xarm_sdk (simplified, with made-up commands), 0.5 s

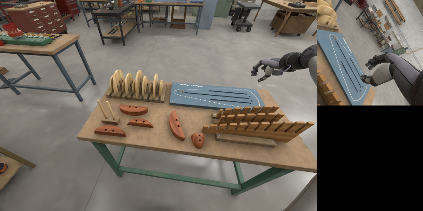R 610 -464 321, 19 -3 -98, 97 13 19, 25, tips 12 20 104, 20 58 105, 5 58 105, -9 34 55. Base. Camera 131 -6 650, 69 -2 -72, -3 -100 0
arm.set_servo_cartesian([610.2, -464.3, 321.3, 169.1, 2.8, 96.9])
arm.set_gripper_position(264)
arm.move_thumb(12.0, 20.3, 104.1)
arm.move_index(20.1, 58.0, 105.1)
arm.move_middle(5.4, 57.9, 105.1)
arm.move_ring(-8.5, 34.1, 55.5)
base.move(0.0, 0.0, 0.0)

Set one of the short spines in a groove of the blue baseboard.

arm.set_servo_cartesian([583.2, -502.9, 300.7, 179.7, -0.1, 79.8])
arm.set_gripper_position(266)
arm.move_thumb(12.1, 20.2, 104.1)
arm.move_index(20.1, 58.1, 105.2)
arm.move_middle(5.3, 58.2, 104.5)
arm.move_ring(-8.6, 34.1, 54.7)
